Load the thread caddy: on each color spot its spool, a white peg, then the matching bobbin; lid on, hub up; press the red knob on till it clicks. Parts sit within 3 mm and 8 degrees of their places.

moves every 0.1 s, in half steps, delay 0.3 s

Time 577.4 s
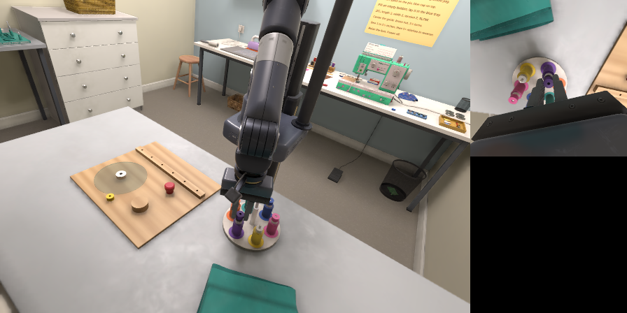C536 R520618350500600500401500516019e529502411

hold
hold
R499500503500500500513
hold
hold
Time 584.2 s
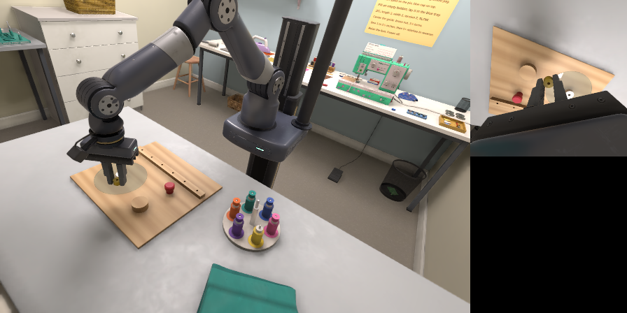C536 R444612365500600500400500503019e494509420

R607496477
R605498478499502498500
R605498478
R607498477
R607498477500500500500
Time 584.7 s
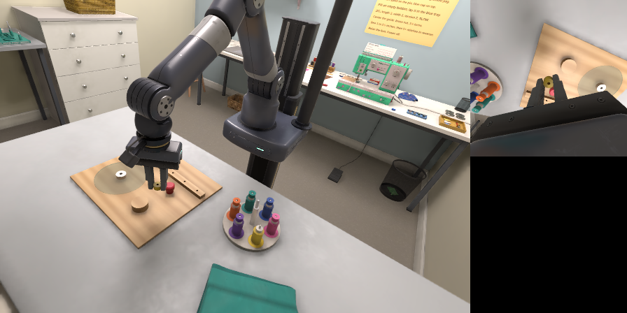C536 R476609358500600500400500503019e509501419

R605498478
R604498476
R604498476499502498500
R603500477
R597502479
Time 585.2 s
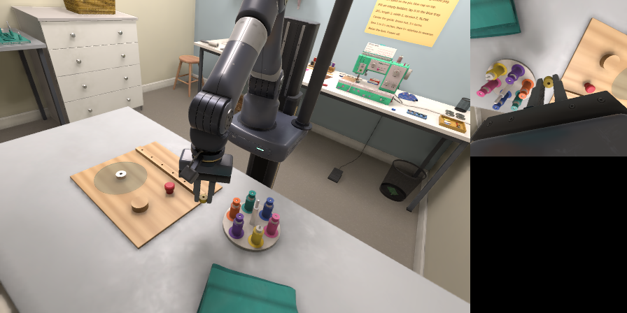C536 R502608352500600500400500504019e523499416

R586506481500500500500
R568514486
R548518489
R526518495
R512514499
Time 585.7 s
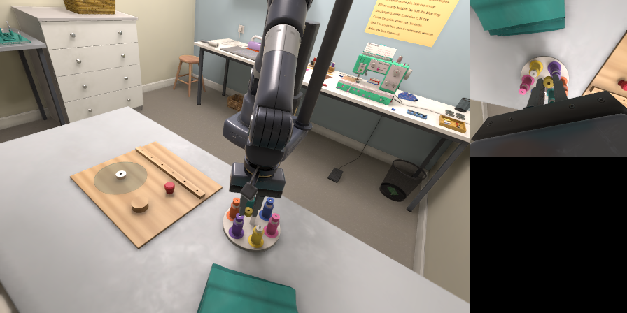C536 R528610345500600500400500505019e534500412

R504510502
hold
hold
hold
hold
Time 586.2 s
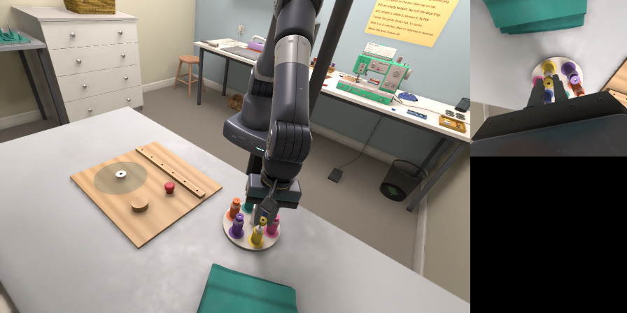C536 R534614344500600500400500505019e536502410

hold
R497498502
hold
R498498504
hold
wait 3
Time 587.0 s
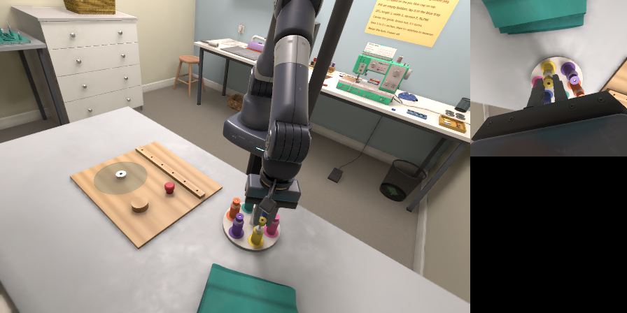C536 R533614344500600500400500504019e536502410

hold
R498502501
R498504501
R499508503
R499508503
R499510503
R499510503
R499510503
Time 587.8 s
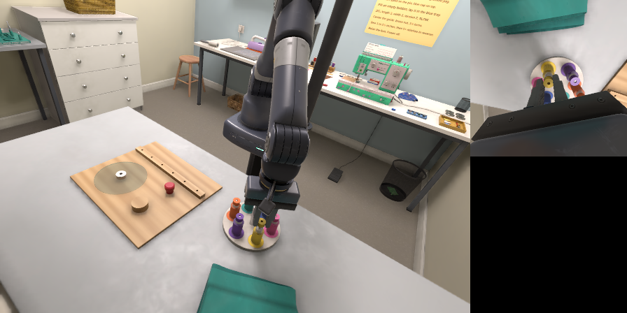C536 R533616344500600500400500504019e536503409

R498510501
R498510501
R499506503
hold
hold
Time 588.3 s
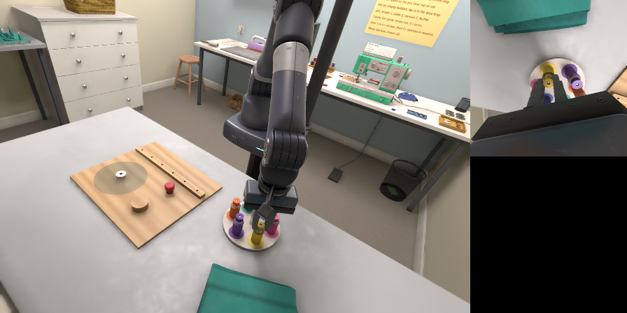C536 R533619344500600500400500504019e535504408

R499502503500500500513
hold
hold
hold
R499494503
R499486503
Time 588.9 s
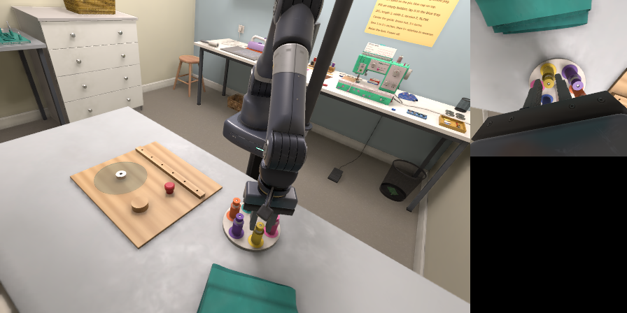C536 R533619344500600500400500504032e535505408

R497474502500502500500
R486460507500504500500
R471454514500508500500
R446464527500514500500
R423478537500518500509
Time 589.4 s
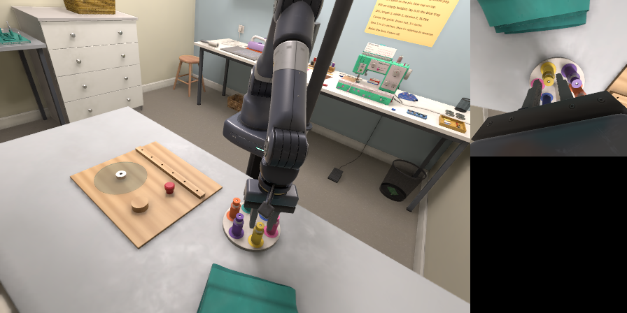C536 R533616344500600500400500505032e535502410

R410490546500520500500
R407496545500522500500
R405498544500524500500
R406498546500524500500
R406500546500524500500
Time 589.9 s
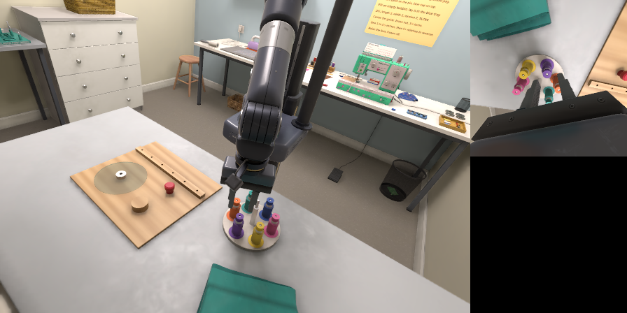C536 R514609353500600500402500520041e526497418

R406500546500524500500
R405498544499522503500
R403498546499522503500
R406500546500524500500
R406500546500524500500
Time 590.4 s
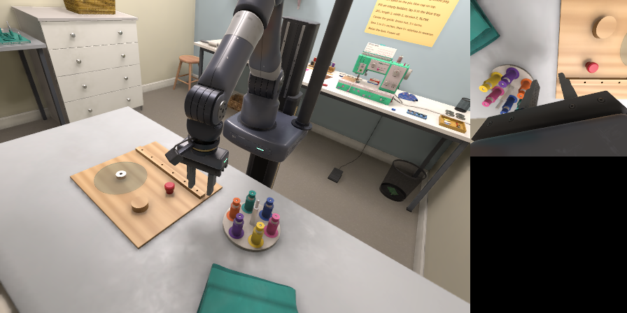C536 R489609365501600500409501542041e514496424

R405498544501524502500
R406500546501524502500
R406504546500524500500
R406508543500522500500
R409516544501522502500
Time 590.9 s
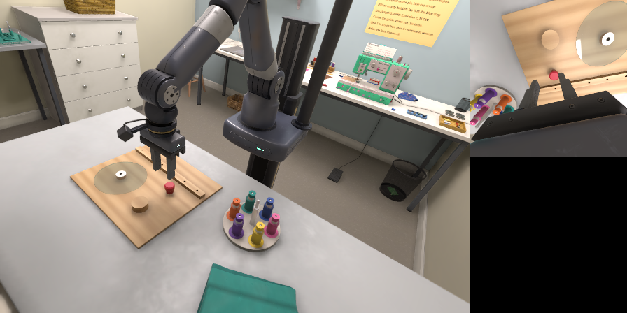C536 R460609378500600500422500563041e502498429

R412526542501522502500
R425538536500518500500
R441548530500514500500
R461548521499510503500
R481542511499506503500
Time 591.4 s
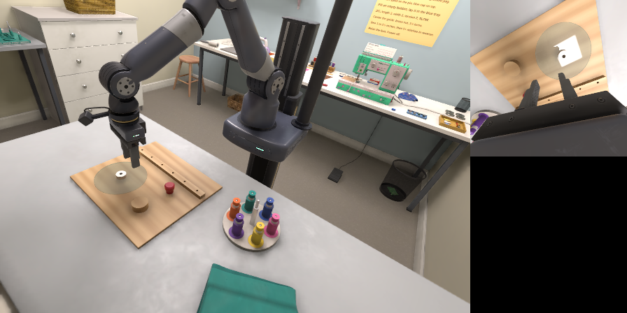C536 R437614388501600500435500576041e487505432

R493530504
R499520503
R501508502
R500502500
hold
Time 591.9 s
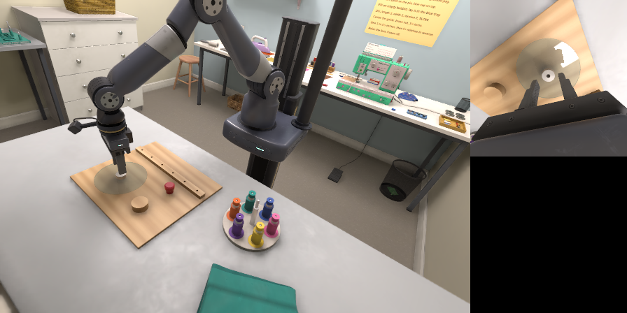C536 R430625392500600500440500580041e481512431

hold
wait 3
R503498501
hold
R503500501
hold
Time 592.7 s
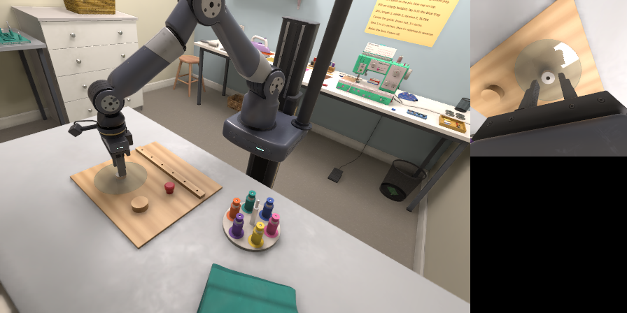C536 R430626392500600500440500580041e481512430

hold
hold
R501506502
R501516502
R501520502
R501520502
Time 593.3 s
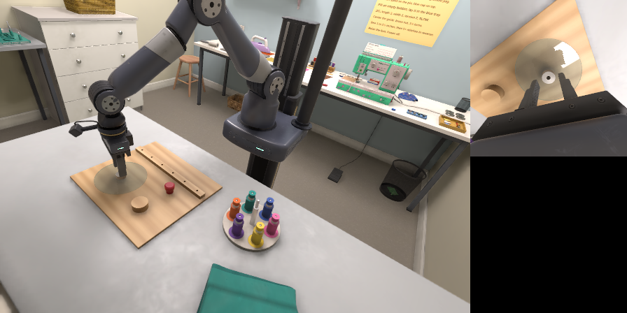C536 R430627391500600500440500580041e481512430

R501514502
R501508502500500500482
R501504502
R501502502
hold
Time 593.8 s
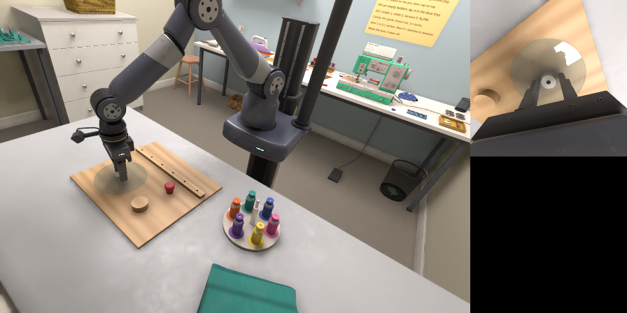C536 R430631392500600500440500580036e479515429

hold
R501490502500500500494
R501478502
R503458501
R509440499500498500500
R520426494500496500500
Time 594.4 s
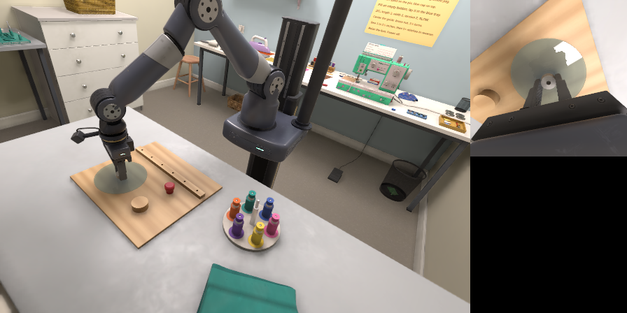C536 R430629392500600500440500580028e480514429

R535420488500492500500
R555422482500486500500
R572430478500482500500
R584446475500480500500
R589460472499478498500
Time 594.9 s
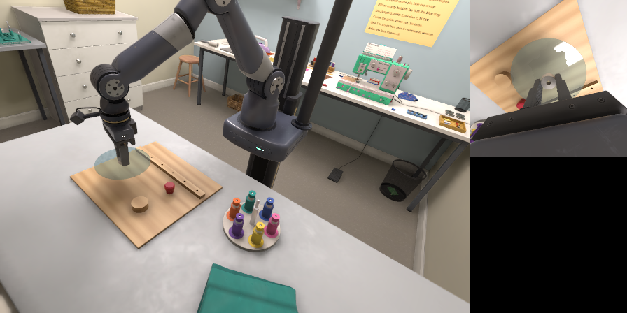C536 R438611389500600500435500576028e490502433

R595470470499478498500
R597480469502476499500
R597488469502476499500
R597492469499476498500
R600496469499476498500
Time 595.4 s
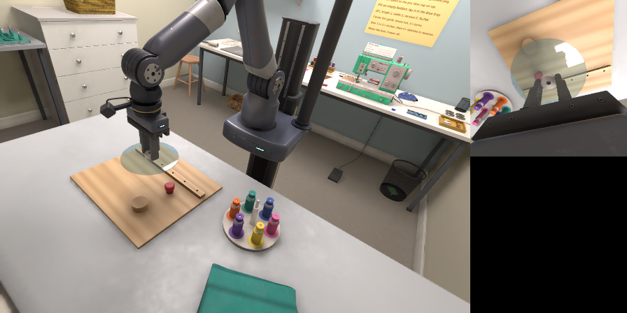C536 R462601381500600500421500561028e506493434

R600498469500476500500
R597498469500476500500
R597498469499476498500
R597498469499476498500
R597498469499476498500
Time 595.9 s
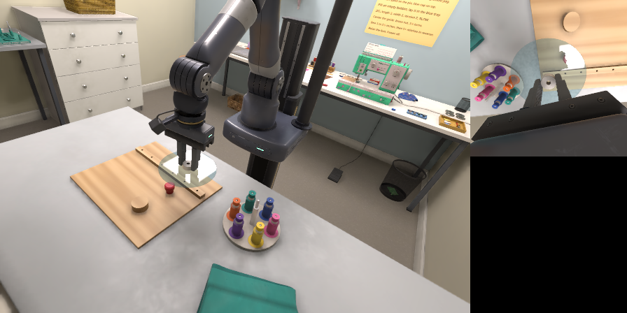C536 R492600371500600500408499540028e518490432

R599498468499476498500
R595500470500476500500
R589502472500478500500
R580506476499480498500
R562514481499486498500
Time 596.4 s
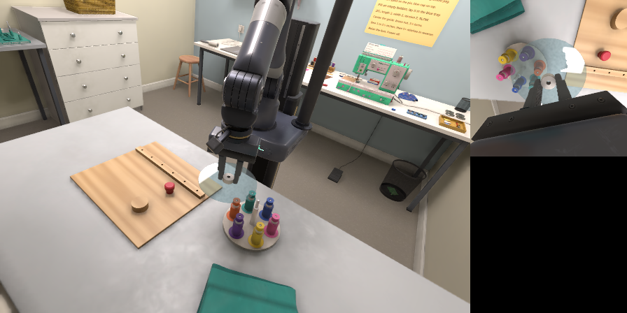C536 R516600363500600500402500520028e529489428

R544518487499490498500
R524518493499494498500
R511514498500496500500
R503508501
hold
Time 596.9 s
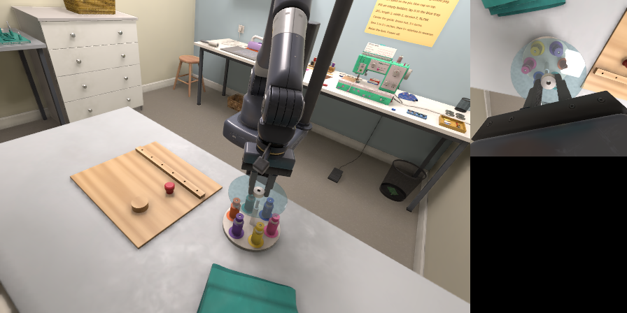C536 R531604358500600500400500508028e535492423

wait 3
R498500501
R497500502
hold
R498498504
hold
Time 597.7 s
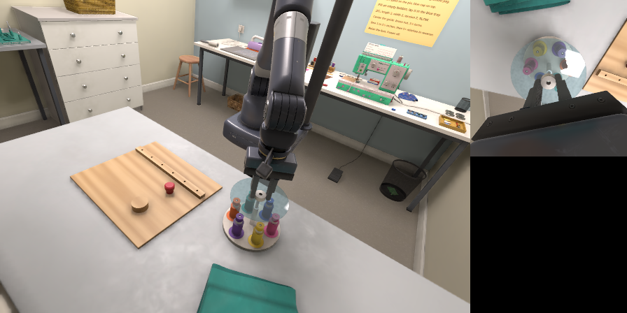C536 R531606358500600500400500507028e535493422

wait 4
R499500503
R499504503
R499508503
R499508503
R499510503
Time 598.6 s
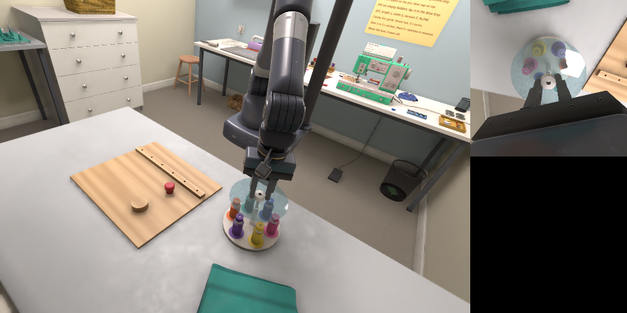C536 R531606358500600500400500507028e535493422

R499510503
R499510503
R499508503
R498510501
R498510501
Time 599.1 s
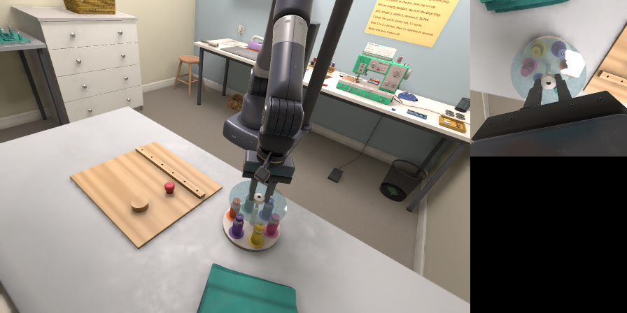C536 R531609358500600500400500507028e535494421

R499510503
R499510503
R499510503
R499508503
R499508503
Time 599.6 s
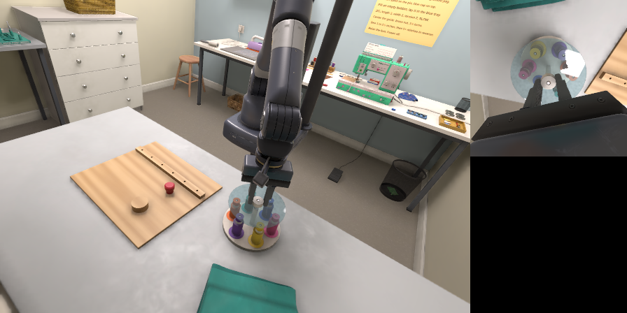C536 R531612358500600500400500507028e535495419

R499508503
hold
hold
R499498503
hold
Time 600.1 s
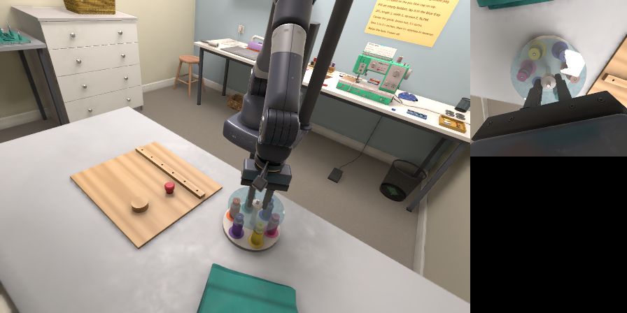C536 R531614358500600500400500507028e535496418

hold
hold
R499498503500500500513
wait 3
R498496501
R500488500
R495474503
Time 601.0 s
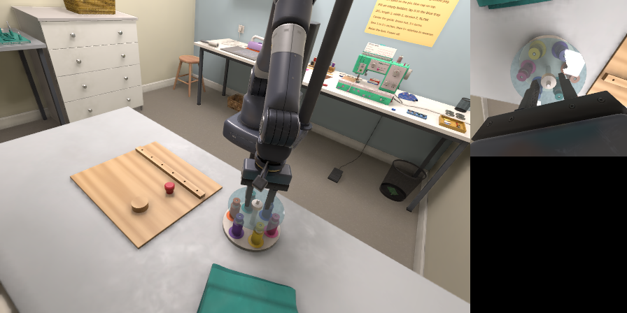C536 R531614358500600500400500507041e535496418

R484460508500504500500
R464456514500510500500
R441466523500516500500
R420482532500522500500
R409492537500526500500
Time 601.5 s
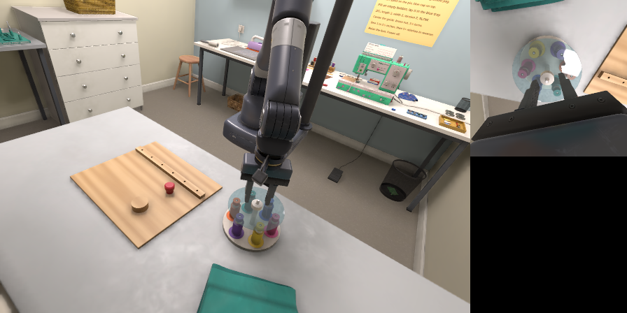C536 R529608359500600500400500509041e534492423

R405498537500526500500
R403500538500526500500
R403500538500526500500
R403504538500526500500
R402512537501526502500
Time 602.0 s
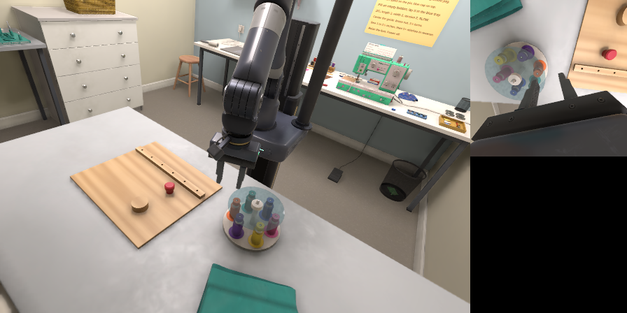C536 R506605367501600500405500530041e523490429

R405520534501524502500
R414530533498522501500
R428544529498520501500
R445550522501516502500
R466550513501510502500
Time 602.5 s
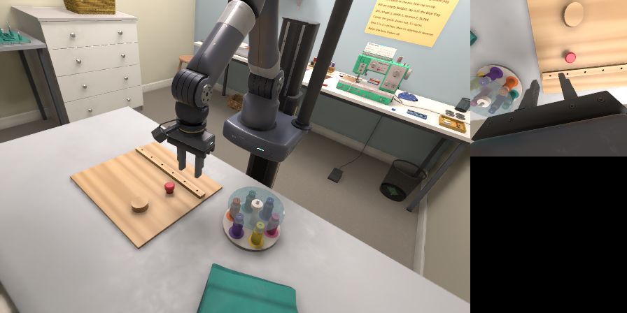C536 R478609378501600500416501554041e511493430

R484542508
R496528505
R499516503
R499506503
R499502503
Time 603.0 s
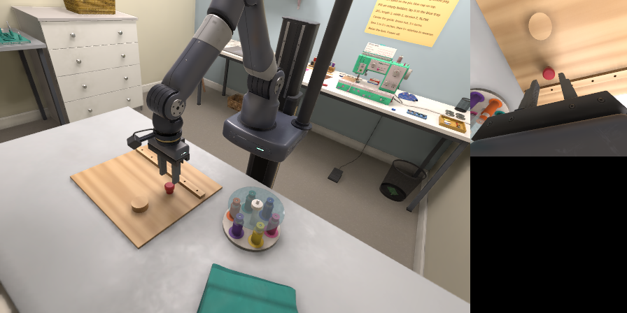C536 R469621381500600500420500561041e503499426

R501500502
hold
hold
hold
hold
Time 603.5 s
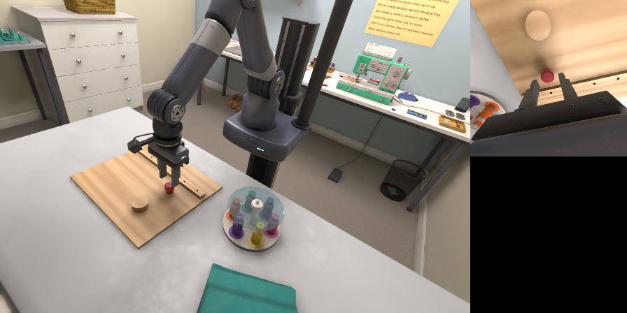C536 R469622381500600500420500561041e502500425

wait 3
R502510499
R502522499
R501530502
R499528503
R499522503
R501512502500500500472
R501504502
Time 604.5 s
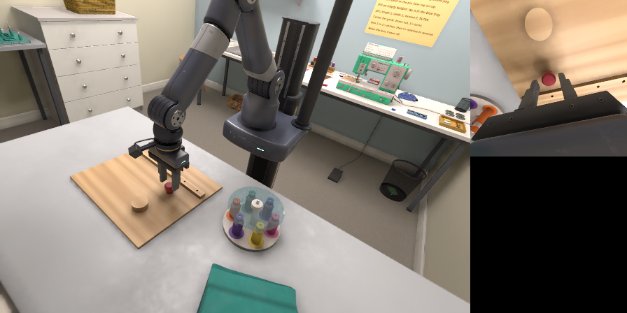C536 R469627381500600500420500561041e500503423

R500502500
hold
hold
hold
hold
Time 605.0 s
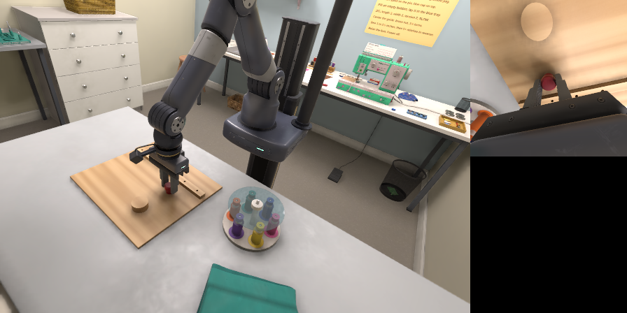C536 R469630381500600500420500561028e500504422

hold
R501490502
R501478502
R501460502
R506444501
R514430496500496500500
R523420492500494500500
R539420486500490500500
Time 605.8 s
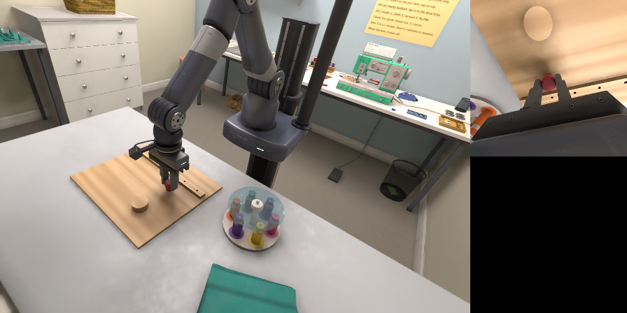C536 R469624381500600500420500561028e503499425

R555426482500486500500
R573440476500480500500
R582456472499478498500
R587472468499476498500
R589484467500476500500
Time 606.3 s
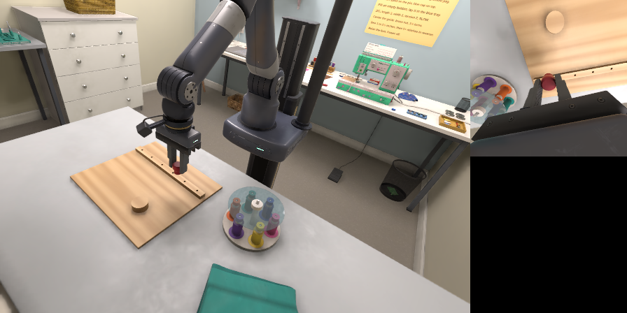C536 R482602376500600500414500551028e515490433

R592492468502476499500
R592496468501476497500
R590498466499474498500
R590500466499474498500
R585504469500478500500
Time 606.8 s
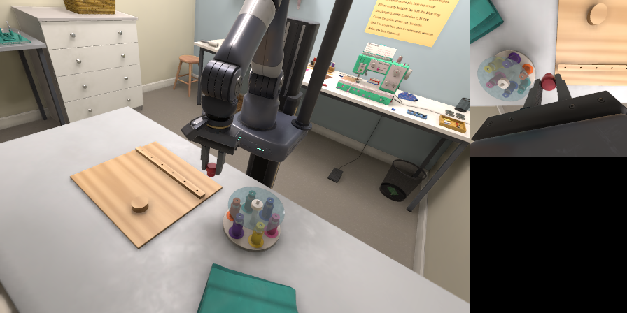C536 R504598368500600501405500532028e526488431

R574510474500480500500
R557514481499484498500
R540518485499488498500
R523518492
R511514498
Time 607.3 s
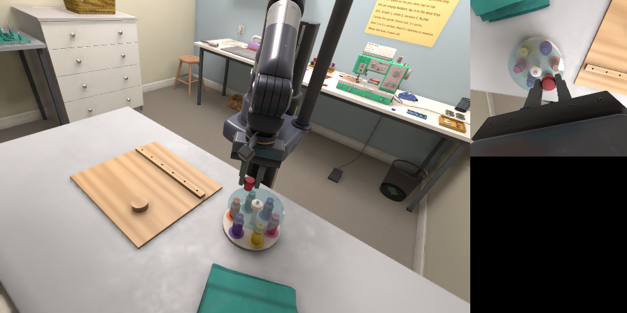C536 R527600360500600501401500511028e534490426

R501508502
hold
R499500503500498500500
hold
hold
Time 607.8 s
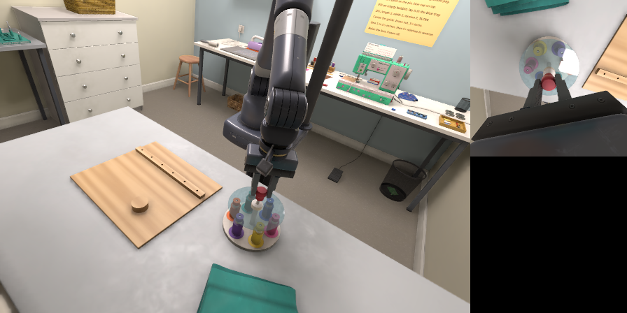C536 R532604358500600500400500508028e535492423

R498498501
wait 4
R499500503
R498504504
R498508504
R498510504
R499510503
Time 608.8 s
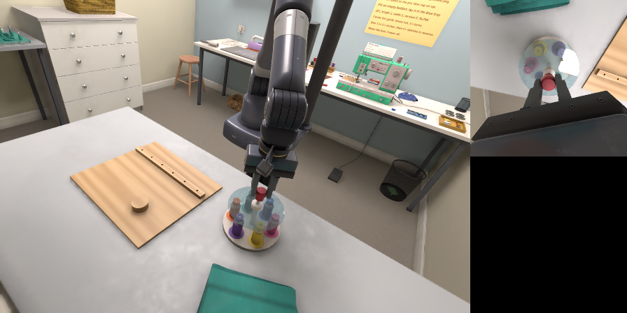C536 R532604358500600500400500507028e535492423

R499510503
R501510502
R501510502
R499510503
R499508503
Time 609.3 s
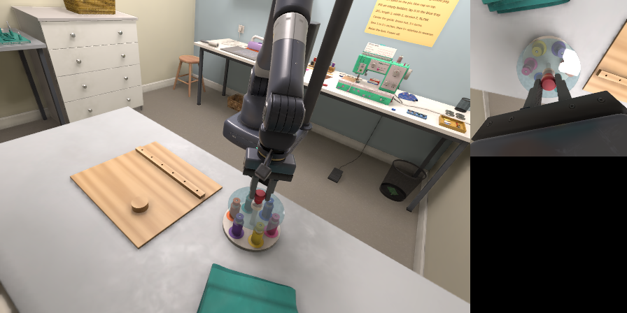C536 R531607358500600500400500507028e535493421

R499498503
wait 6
R498502501
R498508501
R499512503
R499516503
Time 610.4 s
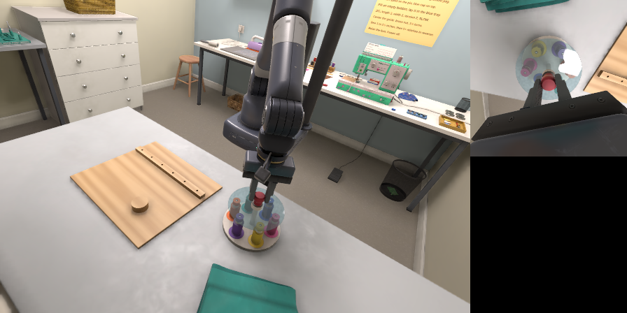C536 R531608358500600500400500507028e535493421

R499522503
R501524502
R501528502
hold
hold
